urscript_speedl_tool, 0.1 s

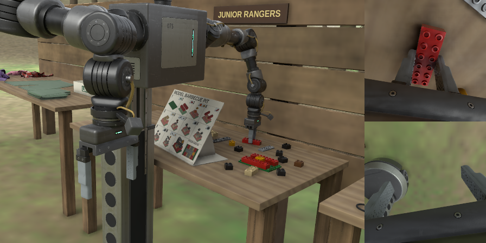R -134 289 675, 0 100 0, -58 0 -81, 110. L 382 521 1824, 0 100 0, -51 0 -86, 31. Base. Camera 541, 1 23 97, 100 -3 0

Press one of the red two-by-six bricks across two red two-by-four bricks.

speedl(in_tool([0.000, 0.000, 0.000, 0.00, 0.00, 0.00]), a=5) # right
rq_move(0) # right
speedl(in_tool([0.058, 0.098, -0.087, 0.00, 0.00, -0.49]), a=5) # left
rq_move(254) # left
set_base([0.000, 0.000, 0.00])
